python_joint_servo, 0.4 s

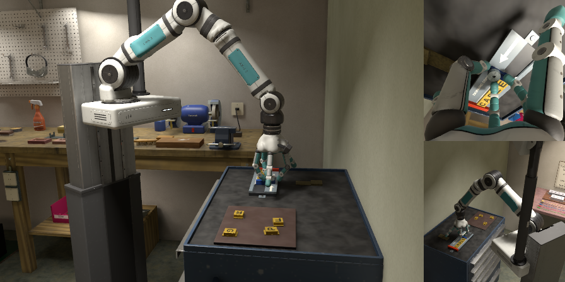R joints -21 49 93 0 37 -168, 591 208 43, 0 0 -100, -99 -16 0, 37, tips 0 -26 146, 108 -35 134, 17 21 147, -15 21 146, -113 -36 129. Torso joints 888. Camera 1315 -916 475, -64 73 -22, 75 66 -3
arm.servo_j([-0.372, 0.863, 1.631, 0.000, 0.649, -2.929])
arm.gripper.move(0.037)
arm.move_thumb(0.000, -0.026, 0.146)
arm.move_index(0.108, -0.035, 0.134)
arm.move_middle(0.017, 0.021, 0.147)
arm.move_ring(-0.015, 0.021, 0.146)
arm.move_little(-0.113, -0.036, 0.129)
torso.move(0.888)

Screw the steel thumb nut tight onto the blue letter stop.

arm.servo_j([-0.373, 0.862, 1.632, 0.002, 0.649, -2.930])
arm.gripper.move(0.027)
arm.move_thumb(0.000, -0.023, 0.146)
arm.move_index(0.112, -0.036, 0.129)
arm.move_middle(0.012, 0.016, 0.146)
arm.move_ring(-0.013, 0.017, 0.146)
arm.move_little(-0.112, -0.036, 0.129)
